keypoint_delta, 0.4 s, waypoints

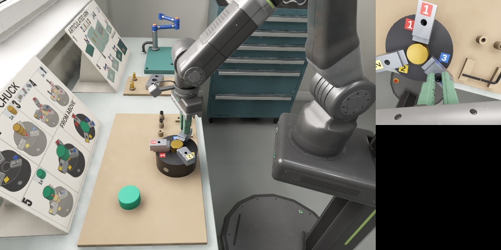R 11 490 582, 0 100 0, -41 0 91, 11. Base. Camera 602, 2 64 77, 100 -4 0

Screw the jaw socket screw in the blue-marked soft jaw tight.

R499500500506500490497500508 B500500500
